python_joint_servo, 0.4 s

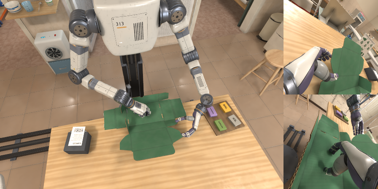R joints -1 24 -47 109 30 -56 -26, 308 -5 817, 0 0 -100, 33 94 0, 60, tips 15 10 124, 24 87 125, 6 82 125, -10 40 64, -21 39 58. L joints -2 26 -5 83 94 -51 6, 486 188 890, -5 -94 -32, -97 -4 25, 63, tips 15 -8 125, 21 -86 125, 4 -85 125, -13 -85 121, -28 -88 109. Torso joints 846. Base. Camera 804 -64 1762, -56 8 -82, 19 98 -4
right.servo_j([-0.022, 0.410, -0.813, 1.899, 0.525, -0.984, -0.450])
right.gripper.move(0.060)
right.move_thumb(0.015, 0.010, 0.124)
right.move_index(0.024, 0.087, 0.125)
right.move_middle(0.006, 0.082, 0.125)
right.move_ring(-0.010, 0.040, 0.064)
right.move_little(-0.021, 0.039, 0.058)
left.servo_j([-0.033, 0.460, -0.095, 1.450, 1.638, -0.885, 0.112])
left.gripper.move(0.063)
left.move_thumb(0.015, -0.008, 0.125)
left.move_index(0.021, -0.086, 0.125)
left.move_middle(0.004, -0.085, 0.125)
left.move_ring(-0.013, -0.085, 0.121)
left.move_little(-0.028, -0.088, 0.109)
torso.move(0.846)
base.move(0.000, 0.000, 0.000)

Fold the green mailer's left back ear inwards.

right.servo_j([-0.023, 0.411, -0.817, 1.872, 0.532, -0.969, -0.463])
right.gripper.move(0.037)
right.move_thumb(0.015, 0.018, 0.124)
right.move_index(0.023, 0.081, 0.125)
right.move_middle(0.006, 0.080, 0.125)
right.move_ring(-0.010, 0.040, 0.060)
right.move_little(-0.020, 0.039, 0.055)
left.servo_j([0.088, 0.580, -0.071, 1.302, 1.711, -1.145, -0.401])
left.move_index(0.021, -0.085, 0.125)
left.move_ring(-0.013, -0.086, 0.121)
